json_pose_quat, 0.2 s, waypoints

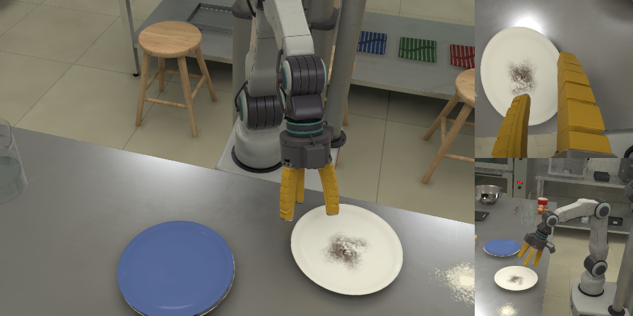R 428 176 57, 39 18 -90, -3 -98 -21, 71. Camera 1035 220 755, -69 -20 -69, -28 96 0
{"arm": {"position": [0.428, 0.176, 0.057], "rotation": [0.101, -0.975, 0.035, -0.195], "gripper": 0.071}}

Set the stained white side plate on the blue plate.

{"arm": {"position": [0.409, 0.204, 0.047], "rotation": [0.072, -0.989, 0.001, -0.127], "gripper": 0.070}}
